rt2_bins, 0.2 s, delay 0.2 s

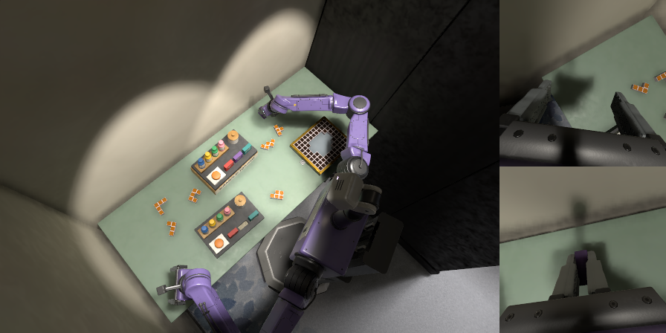R 567 -440 51, 47 -18 -86, -35 -94 0, 17. L 459 470 244, 43 25 -87, 50 -87 0, 94. Base. Camera 264 386 1444, 14 -34 -93, -87 -48 5

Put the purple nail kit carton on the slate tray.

0 123 144 160 129 128 148 215 128 128 128 128 128 128 0 128 128 128
